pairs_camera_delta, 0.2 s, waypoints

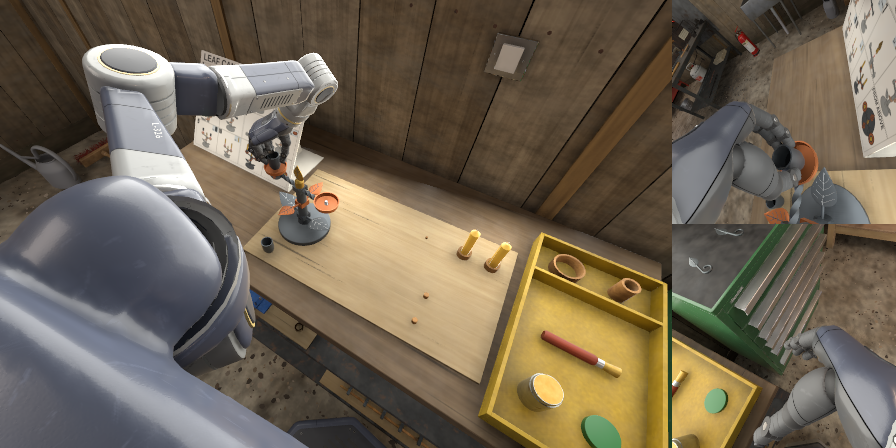R 475 418 286, -2 -9 100, 88 47 6, 96, tips 15 -12 123, 21 106 124, 4 106 125, -13 107 122, -28 104 102. L -151 -161 758, 0 62 78, 99 10 -8, 23, tips 16 -27 124, 24 -64 125, 7 -65 125, -10 -42 56, -22 -42 51. Base. Head 41 51. Camera 689, 0 -62 -78

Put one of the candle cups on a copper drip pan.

R: position x=+0 y=+0 z=+0 | L: position x=+0 y=+2 z=+2 grip=-15 thumb thumb_x=-1 thumb_y=-13 thumb_z=-4 index index_x=-1 index_y=+7 index_z=-1 middle middle_x=+0 middle_y=+5 middle_z=-2 ring ring_x=+0 ring_y=-1 ring_z=+0 little little_x=+0 little_y=+0 little_z=+0 | base forward=+0 left=+0 turn_left=+0.0 | head pan=-0.1 tilt=+0.0
